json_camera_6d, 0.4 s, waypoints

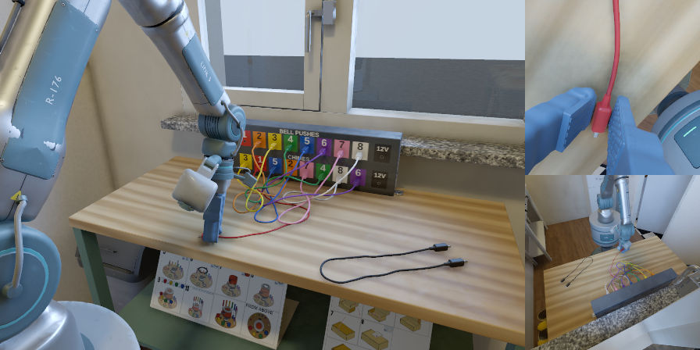R -113 132 815, -12 97 20, -6 19 -98, 17. Base. Camera 460, -3 -91 -40
{"arm": {"position": [-0.113, 0.132, 0.815], "rotation": [0.991, 0.130, -0.039, -0.064, 0.191, -0.980], "gripper": 0.017}, "base": [0.000, 0.000, 0.000]}

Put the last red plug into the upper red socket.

{"arm": {"position": [-0.112, 0.136, 0.817], "rotation": [0.990, 0.132, -0.038, -0.063, 0.190, -0.980], "gripper": 0.000}, "base": [0.000, 0.000, 0.000]}
